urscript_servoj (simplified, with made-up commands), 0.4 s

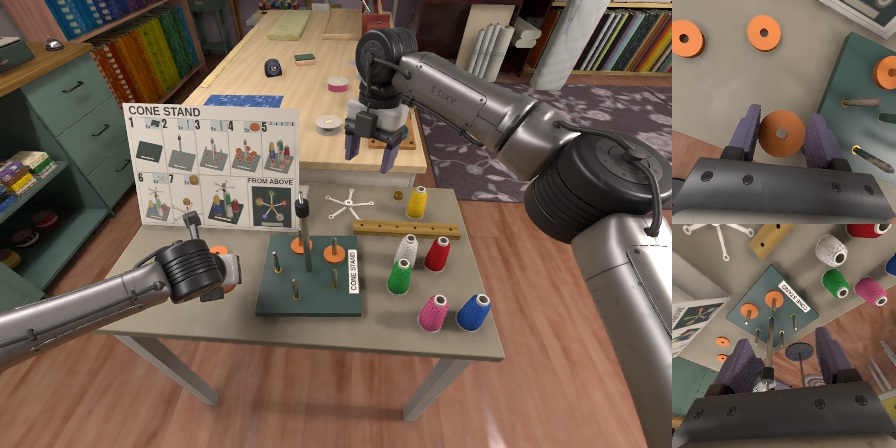R joints 102 28 -91 54 -76 102 -99, 663 -252 278, -9 11 -99, -81 -59 0, 66. L joints 94 25 -107 94 61 -61 71, 628 75 97, 52 -8 -85, -16 -99 0, 50. Torso joints 576. Base. Head -20 47. Camera 235 -27 606, 64 -23 -73, -34 -94 0
right: servoj([1.7876, 0.4927, -1.5917, 0.9374, -1.3205, 1.7743, -1.7200])
right: rq_move(76)
left: servoj([1.6427, 0.4429, -1.8712, 1.6462, 1.0671, -1.0612, 1.2459])
left: rq_move(120)
set_torso([0.576])
set_base([0.000, 0.000, 0.0000])
set_head([-0.3505, 0.8200])

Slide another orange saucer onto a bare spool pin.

right: servoj([1.7887, 0.4926, -1.5913, 0.9372, -1.3207, 1.7735, -1.7202])
left: servoj([1.6630, 0.2609, -1.8329, 1.6485, 1.0756, -1.1764, 1.3923])
left: rq_move(133)
set_torso([0.577])
set_base([0.000, 0.000, 0.0003])
set_head([-0.3475, 0.8204])
